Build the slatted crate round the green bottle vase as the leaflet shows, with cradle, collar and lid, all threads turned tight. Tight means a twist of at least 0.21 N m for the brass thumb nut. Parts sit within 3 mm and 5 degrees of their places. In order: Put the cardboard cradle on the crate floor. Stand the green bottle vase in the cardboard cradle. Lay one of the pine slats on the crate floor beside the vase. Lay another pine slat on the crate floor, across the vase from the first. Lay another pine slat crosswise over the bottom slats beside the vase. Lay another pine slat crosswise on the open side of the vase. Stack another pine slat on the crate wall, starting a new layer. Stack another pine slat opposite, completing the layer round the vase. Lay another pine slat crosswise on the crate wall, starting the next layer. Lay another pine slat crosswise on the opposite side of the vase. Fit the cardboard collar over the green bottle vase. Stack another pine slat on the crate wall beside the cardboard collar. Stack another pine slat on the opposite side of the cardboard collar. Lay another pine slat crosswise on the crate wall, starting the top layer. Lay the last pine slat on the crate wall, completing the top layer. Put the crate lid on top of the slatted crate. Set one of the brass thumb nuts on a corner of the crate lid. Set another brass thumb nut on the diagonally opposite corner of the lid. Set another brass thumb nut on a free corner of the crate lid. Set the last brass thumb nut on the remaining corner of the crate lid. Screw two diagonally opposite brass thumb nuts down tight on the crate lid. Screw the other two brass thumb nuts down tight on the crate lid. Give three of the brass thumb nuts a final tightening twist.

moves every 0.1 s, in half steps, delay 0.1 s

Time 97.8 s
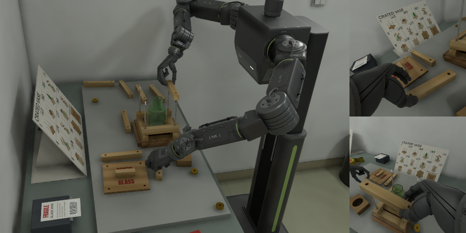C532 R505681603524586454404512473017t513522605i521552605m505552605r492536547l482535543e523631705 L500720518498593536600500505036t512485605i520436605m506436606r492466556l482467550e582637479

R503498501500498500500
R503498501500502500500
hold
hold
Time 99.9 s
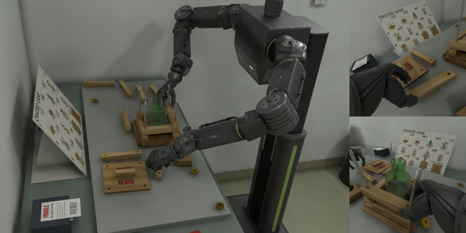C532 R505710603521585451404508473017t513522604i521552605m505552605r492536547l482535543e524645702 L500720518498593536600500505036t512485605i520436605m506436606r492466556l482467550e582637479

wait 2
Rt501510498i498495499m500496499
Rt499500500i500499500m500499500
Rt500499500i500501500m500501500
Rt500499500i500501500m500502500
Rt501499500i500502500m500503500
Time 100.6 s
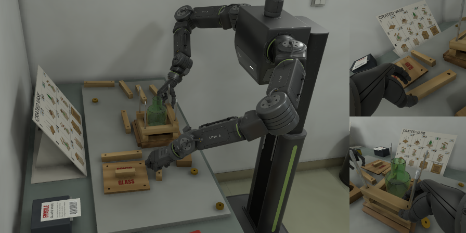C532 R505710603521585451404508473021t513520605i521553606m505553605r492536547l482535543e524645702 L500720518498593536600500505036t512485605i520436605m506436606r492466556l482467550e582637479

Rt500498500i500503500m500503500
Rt500492500i500510500m500509500r500500501l500500502
Ri500511500m500510500r500498505l500499503
Rt500496500i499508500r500499504l500498505
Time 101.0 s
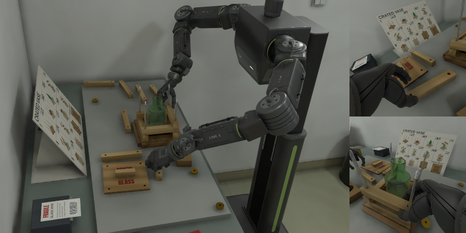C532 R505710603521585451404508473032t513516605i521560606m505560605r492536548l482535544e524645702 L500720518498593536600500505036t512485605i520436605m506436606r492466556l482467550e582637479

hold
Rr500500502l500500502
Rl501500501
R500492507r500500502l501500501
R499480516r500500502l501500501
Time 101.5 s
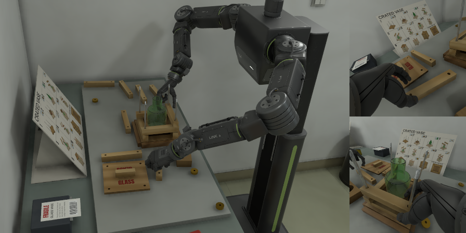C532 R505710603521585451404508473039t513513605i520565606m505565605r492534553l482533548e524645702 L500720518498593536600500505036t512485605i520436605m506436606r492466556l482467550e582637479

R492462530l500500502
R484446547l500500501
R460454552r500499501
R427484543502500503500
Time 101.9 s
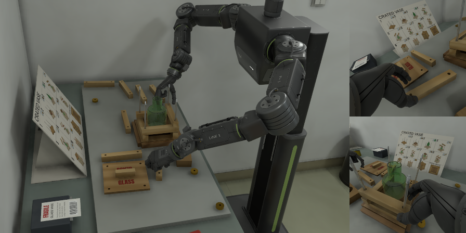C532 R503704608521585451404508473039t513513605i520565606m505565605r492534555l482533550e527640707 L500720518498593536600500505036t512485605i520436605m506436606r492466556l482467550e582637479

R398518529502500506500e485484489
R382542518503502508500e469498468
R374552514504502509500e461506457
R373554512504502509500e455506448
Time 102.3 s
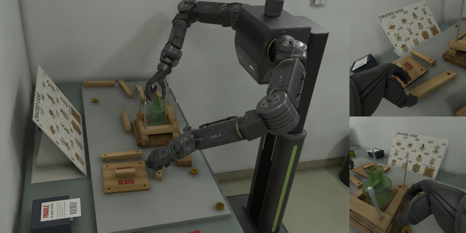C532 R488706612519586452404506473039t513513605i520565606m505565605r492534555l482533550e524638704 L500720518498593536600500505036t512485605i520436605m506436606r492466556l482467550e582637479

R375554513504502509500
R375552513502502511500
R389548511504502509500
R406540508503502508500
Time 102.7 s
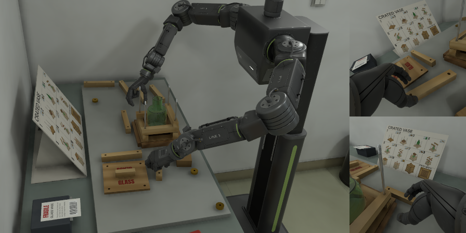C532 R469715614515587454404503473039t513513605i520565606m505565605r492534555l482533550e517639695 L500720518498593536600500505036t512485605i520436605m506436606r492466556l482467550e582637479

R434528506
hold
R485506503
hold
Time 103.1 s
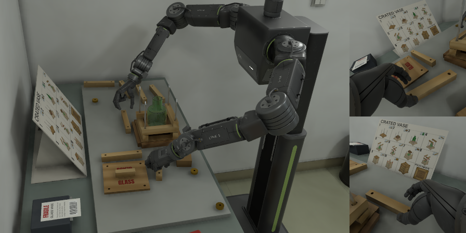C532 R458720615513588454403501474039t513513605i520565606m505565605r492534555l482533550e513639690 L500720518498593536600500505036t512485605i520436605m506436606r492466556l482467550e582637479

hold
R502500499501500502500
hold
hold
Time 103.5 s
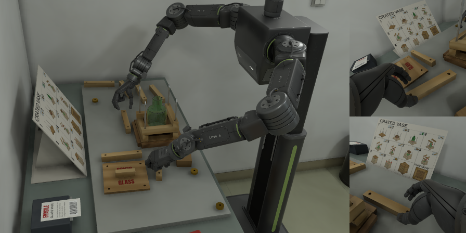C532 R458720615512588455403500474039t513513605i520565606m505565605r492534555l482533550e513639690 L500720518498593536600500505036t512485605i520436605m506436606r492466556l482467550e582637479

hold
R502518503t500504499i500497499m500499499
R502536503t500508499i500495499m500496499r500500499l500500499
R502548503t500502500i500498500m500499500r500501500l501500500
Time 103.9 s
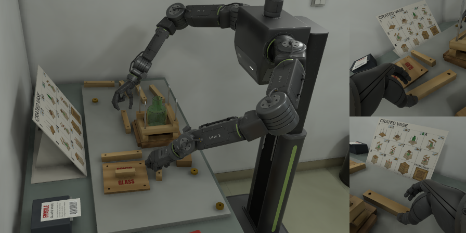C532 R458721615512588455403500474036t513515604i520563605m505565605r492534555l482533550e513641689 L500720518498593536600500505036t512485605i520436605m506436606r492466556l482467550e582637479

R502546503t500498500i500501500
R503534501r500500501l500500501
hold
hold
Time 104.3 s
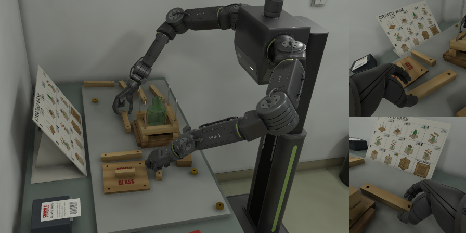C532 R458728615513588455403500474036t513515604i520563605m505564605r492534555l482533550e514646688 L500720518498593536600500505036t512485605i520436605m506436606r492466556l482467550e582637479

hold
hold
Rt500503500i500498500m500498500
Rt500505500i500496500m500495500
Ri500496500
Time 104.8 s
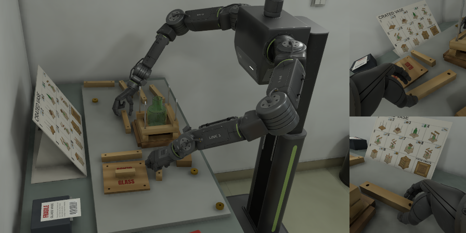C532 R458728615512588455403500474034t513516604i520562605m505563605r492534556l482533550e514646688 L500720518498593536600500505036t512485605i520436605m506436606r492466556l482467550e582637479

Rt500504500i500496500m500495500
Rt500503500i500496500m500495500
Rt500503500i500496500m500495500
Rt500503500i500496500m500495500
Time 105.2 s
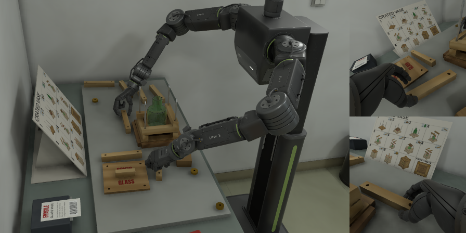C532 R458728615512588455403500474023t513521604i520557605m505556605r492534556l482533550e514646688 L500720518498593536600500505036t512485605i520436605m506436606r492466556l482467550e582637479

Rt500503500i500496500m500495500
Rt500499500i500496500m501500500
Rt500502500i500499500m500499500
Rt500510498i499497499m500496498r500500498l500500499
Rt501517495i499494498m499492497l501500498
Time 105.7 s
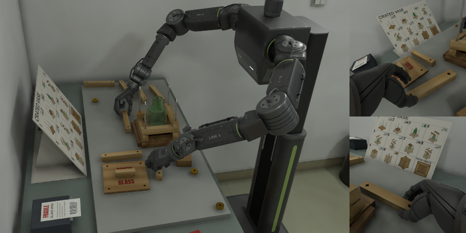C532 R458728615512588455403500474019t513522605i520554605m505554605r492534555l482533550e514646688 L500720518498593536600500505036t512485605i520436605m506436606r492466556l482467550e582637479

Rt501518494i499493497m499492496r500500497
Ri499492497m499491496l501500498
R501496502t501516495i499491497m500490496r500500498l501500498
R503478501r500500498
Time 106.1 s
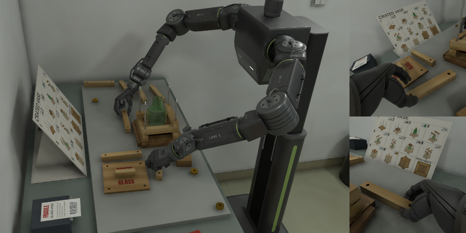C532 R458728615512588455403500474017t513524604i520554605m505553605r492534552l483533548e514646688 L500720518498593536600500505036t512485605i520436605m506436606r492466556l482467550e582637479

R503456501m500491497r500500498l500500498
R506422498e494440516
R510394493t501517495i499492498r500500498l500500498
R514372488
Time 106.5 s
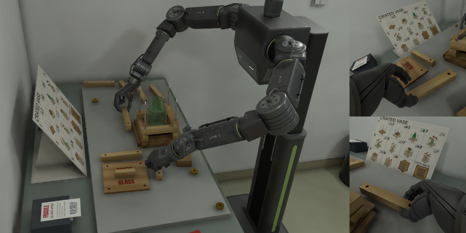C532 R458719615512589455403500474017t513524604i520553605m505553605r492534550l482533545e514639690 L500720518498593536600500505036t512485605i520436605m506436606r492466556l482467550e582637479

R519362482497500499500r500500498l500501498
R524358481
R525358480e512412521
R522356480t502517495r500501499l500501499e512412514
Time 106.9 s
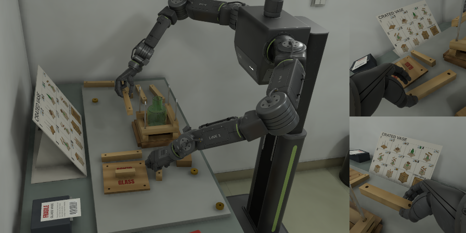C532 R460698612511588454403499475017t513523604i520553605m505553605r492533548l482534544e515626695 L500720518498593536600500505036t512485605i520436605m506436606r492466556l482467550e582637479

R524358479e513414508
R526374477496498498500
R529392475
R527418476r499501499
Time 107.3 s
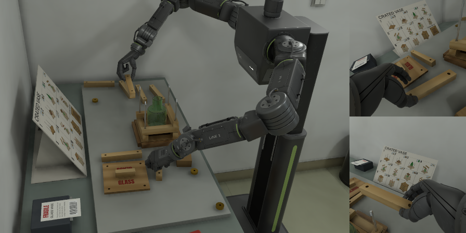C532 R464678609512587453403499474017t513523604i520553605m505553605r492534548l482535543e518615697 L500720518498593536600500505036t512485605i520436605m506436606r492466556l482467550e582637479

R521440481
R514464488
hold
hold
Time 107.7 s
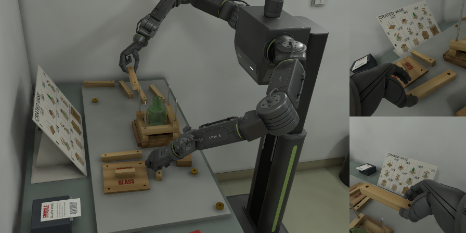C532 R466670606512587453403500474017t513523604i520553605m505553605r491535547l482535543e518612697 L500720518498593536600500505036t512485605i520436605m506436606r492466556l482467550e582637479

hold
hold
R515502487
R530508472
R548514450
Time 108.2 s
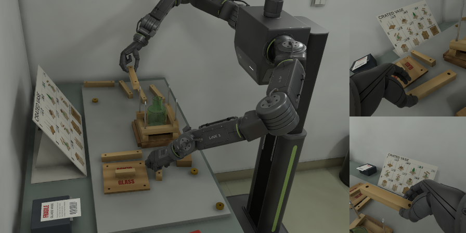C532 R467670606513587453403500474017t513523604i520553605m505553605r491535547l482535543e518612697 L500720518498593536600500505036t512485605i520436605m506436606r492466556l482467550e582638479

R559520438
R554532444e473516465
R541538460e478518471
R524532479e485516481
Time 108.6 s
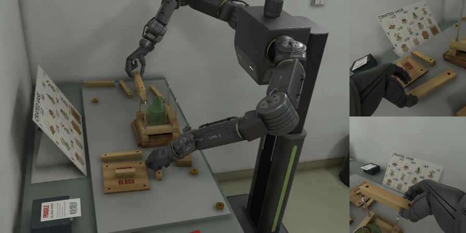C532 R475674597513587453403500474017t513523604i520553605m505553605r491535547l482535543e514614692 L500720518498593536600500505036t512485605i520436605m506436606r492466556l482467550e582637479

Re491512487
hold
hold
hold
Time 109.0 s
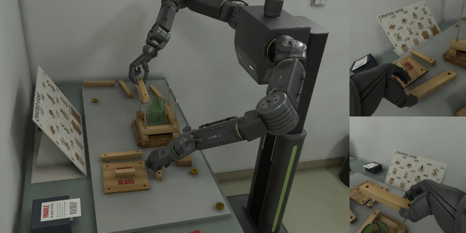C532 R476678595513587453403500474017t513523604i520553605m505553605r491535547l482535543e514616691 L500720518498593536600500505036t512485605i520436605m506436606r492466556l482467550e582637479

hold
hold
hold
R501498504
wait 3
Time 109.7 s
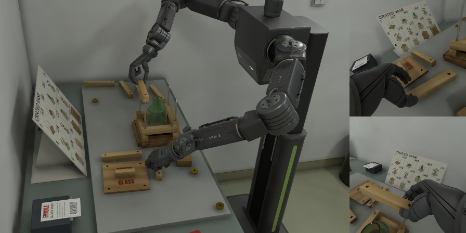C532 R476677595513587453403500474017t513523604i520553605m505553605r491535547l482535543e514616691 L500720518498593536600500505036t512485605i520436605m506436606r492466556l482467550e582637479

hold
R503506501
R503512501503500501500
R503520501
R501524502
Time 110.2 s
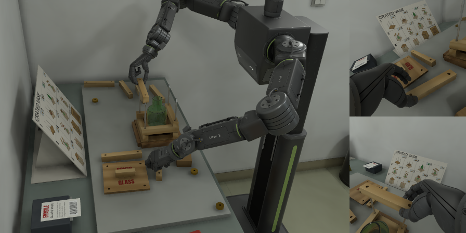C532 R476679595513587453403500474017t513523604i520553605m505553605r491535547l482535543e513616691 L500720518498593536600500505036t512485605i520436605m506436606r492466556l482467550e582637479

hold
hold
hold
R503500501
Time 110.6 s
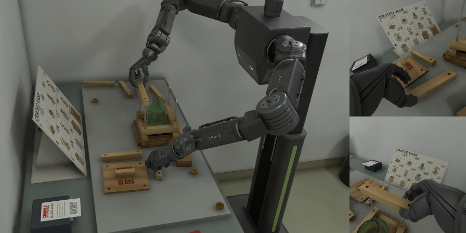C532 R476681595512588454403500474017t513523604i520553605m505553605r491535547l482535543e513618691 L500720518498593536600500505036t512485605i520436605m506436606r492466556l482467550e582637479

hold
hold
R501512502496500501500 L502518503
R501526502493498500500 L502536503
R502550503 L502548503
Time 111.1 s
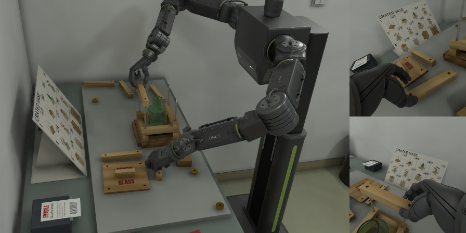C532 R476683595512587453404500474017t513523604i520553605m505553605r491535547l482535543e513620691 L500722518498593536600500505036t512485605i520436605m506436606r492466556l482467550e581639479

R501570502 L502548503
R504588502 L502534503
R503598501
R504598502e495568482
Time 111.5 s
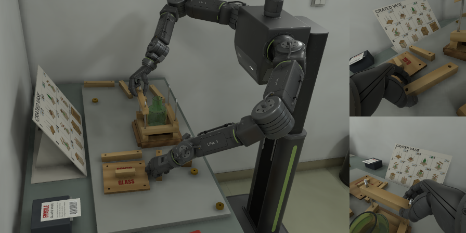C532 R476695595513586451404499473017t513523604i520553605m505553605r491535547l482535543e512629690 L500728518498593536600500505036t512485605i520436605m506436606r492466556l482467550e580642481

R504590502e496562481 L503502501
R504574502i498491497r500501500e498550482
R504554502
R504532502
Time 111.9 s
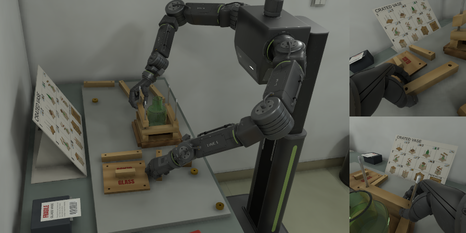C532 R476708595513586451404499473017t513523604i520553605m505553605r491536547l482535543e512637688 L500728518498593536600500505036t512485605i520436605m506436606r492466556l482467550e580643481

R501516502
hold
R501500502
hold
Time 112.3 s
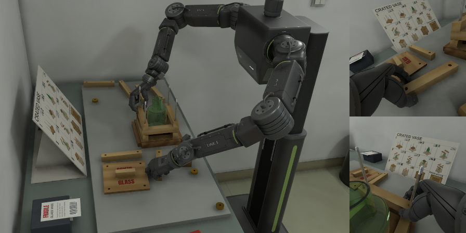C532 R476710595513586451404499473017t513523604i519553605m505553605r491536547l482535543e512638688 L500728518498593536600500505036t512485605i520436605m506436606r492466556l482467550e580643481

hold
Rt501509498i499496499m500496499 Lt500494499i500504500m499506499
Rt499500500i500500501m500499500
Rt500499500i500501500m500501500 Lt500495500i500504501m500506500
Rt500499500i500502500m500502500 Lt500497500i500504500m500505500
R503500501t500498500m500502500 Lt500497500i500505500m500505500
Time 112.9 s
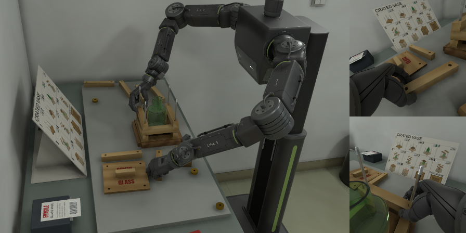C532 R476710595513586451404499473020t513521605i519554606m506554606r491536547l482535543e512638688 L500728518498593536600500505025t513479604i520440606m505442605r492466556l482467550e580643481

Rt500498500i500503500m500503500 Lt500496500i500506500m500505500
Rt500493500i500508500m500509500r500500502l500500502 Lt500496500m500505500
Rt500495500r500499503l500499503 Lt500501500i500505500m500500499
Rr500498506l500498505 Lt500497499i500502499m500502499
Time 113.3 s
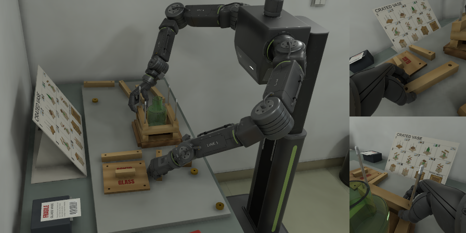C532 R476710595513586451404499473031t513517605i519560606m506560606r491536548l482535544e512639688 L500728518498593536600500505019t513478605i520445606m505446606r492466556l482467550e580642481

Lt501489497i500504498m500505498r500500499l500500499
Rr500500503l500500502 Lt502482495i499506498m500508497r500500497l500500498
Rr500500502l501500501 Lt502481494i499508497m499509496l501500498
R500492507r500500502l501500501 Ll501500498
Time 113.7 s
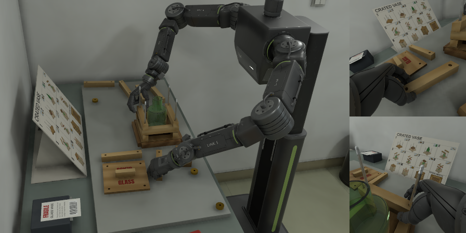C532 R476710595513586451404499473036t513515605i519563606m506564606r492534553l481533548e512639688 L500728518498593536600500505017t513476604i520446605m506446605r492466554l482467549e580643481

R497478517 Lt501483495r500500498l501500498
R492460534500502500500l500500501 L502488503r500500498
R487442555500504500500l500500501 L502468503i499508498r500500498l500500498
R479446572500514500500 L502442511500506500500
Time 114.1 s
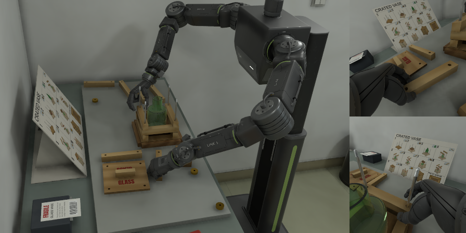C532 R475707598513586451404499473036t513515605i519563606m506564606r492534555l482533549e514635691 L500728518498593536600500505017t513476604i520447605m505447605r492466551l483467547e580642480

R472466582501528502500e531476552 L503414525500516500500m500509497r500500498l500500498
R466492589502540503500e531502545 L502398542502528499500e491430494
R463510588503548505500e528512537 L501394555502538499500
R462518589505550504500e526518531 L502396567502544499500r500499498l500499499
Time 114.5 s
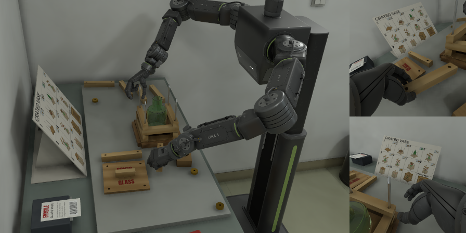C532 R471702610505587450401498488036t513515605i519563606m506564606r492534555l482533550e519633699 L500716521501593536600500496017t513476604i520447605m505447605r492467549l482467545e580633479

R462518586505552504500 L502398574504548499500
R461518585505552504500 L503398575504552499500
R462518586505552504500 L503398575504552499500
R461518585507552503500 L503398575504552499500
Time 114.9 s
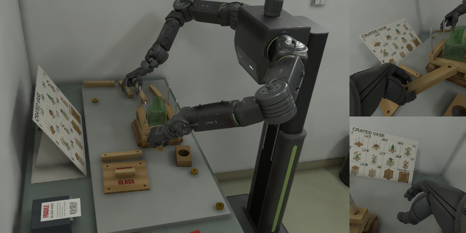C532 R464705624490588453401497515036t513515605i519563606m506564606r492534555l482533550e522636703 L500700532511593535596500472017t513476604i520447605m505447605r492466548l482466544e578628479

R461518585507552503500 L502400574504552499500r500499499l500499499
R463520584507552503500e498506497 L501408569503550498500
R461520585507552503500 L501420565502546499500e454484522
R461520585508552502500 L502436552502538499500e460482520
